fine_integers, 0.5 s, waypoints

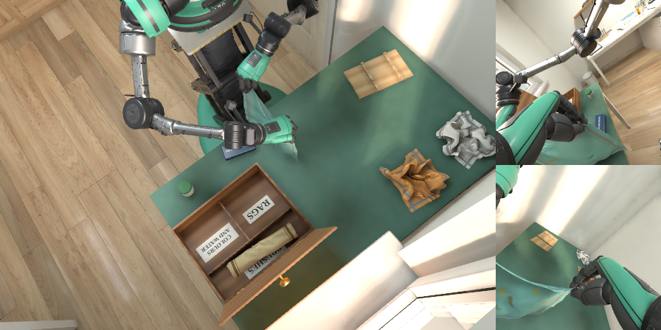R 530 -69 1051, 8 26 -96, 24 93 27, 0, tips 15 40 125, 24 50 125, 8 50 126, -10 43 56, -22 42 51. L 315 -69 1050, 5 -24 -97, -18 95 -25, 0, tips 13 -42 124, 25 -48 125, 3 -50 126, -10 -43 56, -22 -42 51. Base. Camera 953 -352 2203, -34 11 -93, 58 80 -12
53026,-6917,105111,3890,30374,4128,0,1521,3996,12543,2376,5014,12504,836,4971,12636,-995,4266,5555,-2192,4209,5079,31494,-6910,105046,-2823,30737,-3884,0,1294,-4156,12445,2452,-4766,12485,266,-4967,12622,-1015,-4305,5588,-2201,-4186,5068,0,0,0

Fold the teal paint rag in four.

53362,-5752,102354,3903,30369,4227,0,1713,6214,11677,2137,4223,12168,505,3819,12036,-1006,4287,5522,-2155,4209,5082,31431,-5781,102260,-2840,30819,-3514,0,1664,-6051,11676,2135,-4008,12165,470,-3962,12078,-1074,-4243,5570,-2132,-4108,5137,-4,-6,0
